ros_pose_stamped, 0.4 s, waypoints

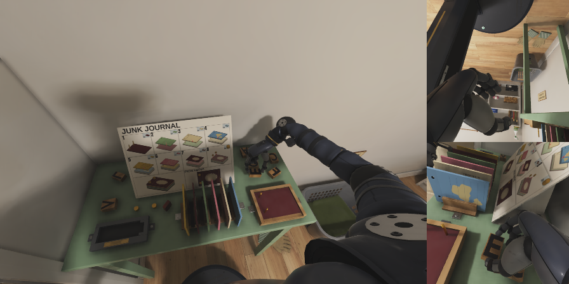R 447 -319 60, -38 13 -92, 32 95 -1, 29, tips 15 16 124, 16 76 126, 6 44 68, -10 40 60, -21 40 54. L 143 88 -28, 41 -91 5, 44 25 87, 50, tips 15 -14 124, 21 -79 125, 4 -79 125, -12 -80 122, -27 -82 109. Base. Head -18 48. Camera 126 -25 673, 64 -21 -74, -31 -95 0
right_pose: {position: {x: 0.4471, y: -0.3193, z: 0.0601}, orientation: {x: -0.161, y: -0.965, z: -0.031, w: 0.203}}
right_gripper: {position: 0.0290}
right_thumb: {thumb_x: 0.0150, thumb_y: 0.0161, thumb_z: 0.1245}
right_index: {index_x: 0.0159, index_y: 0.0763, index_z: 0.1256}
right_middle: {middle_x: 0.0061, middle_y: 0.0440, middle_z: 0.0682}
right_ring: {ring_x: -0.0099, ring_y: 0.0400, ring_z: 0.0602}
right_little: {little_x: -0.0206, little_y: 0.0398, little_z: 0.0542}
left_pose: {position: {x: 0.1432, y: 0.0882, z: -0.0283}, orientation: {x: 0.612, y: 0.315, z: -0.035, w: 0.724}}
left_gripper: {position: 0.0497}
left_thumb: {thumb_x: 0.0151, thumb_y: -0.0143, thumb_z: 0.1245}
left_index: {index_x: 0.0210, index_y: -0.0791, index_z: 0.1255}
left_middle: {middle_x: 0.0041, middle_y: -0.0790, middle_z: 0.1254}
left_ring: {ring_x: -0.0124, ring_y: -0.0802, ring_z: 0.1216}
left_little: {little_x: -0.0275, little_y: -0.0820, little_z: 0.1092}
base: {forward: 0.0000, left: 0.0000, turn_left: 0.000}
head: {pan: -0.317, tilt: 0.830}

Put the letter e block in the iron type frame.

right_pose: {position: {x: 0.4429, y: -0.2796, z: 0.1481}, orientation: {x: -0.133, y: -0.974, z: 0.021, w: 0.180}}
right_gripper: {position: 0.0142}
right_thumb: {thumb_x: 0.0162, thumb_y: 0.0348, thumb_z: 0.1215}
right_index: {index_x: 0.0174, index_y: 0.0585, index_z: 0.1224}
right_middle: {middle_x: 0.0061, middle_y: 0.0440, middle_z: 0.0642}
right_ring: {ring_x: -0.0099, ring_y: 0.0410, ring_z: 0.0578}
right_little: {little_x: -0.0207, little_y: 0.0398, little_z: 0.0517}
left_pose: {position: {x: 0.1433, y: 0.0885, z: -0.0281}, orientation: {x: 0.613, y: 0.314, z: -0.034, w: 0.724}}
left_gripper: {position: 0.0501}
left_thumb: {thumb_x: 0.0152, thumb_y: -0.0138, thumb_z: 0.1245}
left_index: {index_x: 0.0210, index_y: -0.0791, index_z: 0.1256}
left_middle: {middle_x: 0.0041, middle_y: -0.0785, middle_z: 0.1249}
left_ring: {ring_x: -0.0125, ring_y: -0.0802, ring_z: 0.1216}
left_little: {little_x: -0.0273, little_y: -0.0824, little_z: 0.1091}
